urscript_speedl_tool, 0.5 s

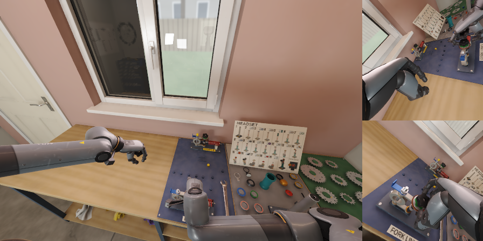R 45 607 255, 0 100 1, 17 -1 99, 26, tips 18 19 107, 27 79 110, 6 44 75, -13 40 67. L -201 496 366, 1 100 0, -78 1 -62, 3, tips 17 -32 123, 25 -60 125, 6 -44 75, -13 -40 66. Base. Camera 728, 0 58 81, 100 0 0

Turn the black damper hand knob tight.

speedl(in_tool([0.006, 0.045, 0.001, 0.00, 0.00, 0.00]), a=5) # right
rq_move(195) # right
set_thumb([0.000, 0.000, 0.000]) # right
set_index([0.000, -0.001, -0.001]) # right
set_middle([0.000, 0.000, 0.000]) # right
set_ring([0.000, 0.000, 0.000]) # right
speedl(in_tool([0.001, 0.000, -0.001, 0.00, 0.00, 0.00]), a=5) # left
rq_move(245) # left
set_thumb([0.000, 0.000, 0.000]) # left
set_index([0.000, 0.000, 0.000]) # left
set_middle([0.000, 0.000, 0.000]) # left
set_ring([0.000, 0.000, 0.000]) # left
set_base([-0.001, 0.000, -0.005])
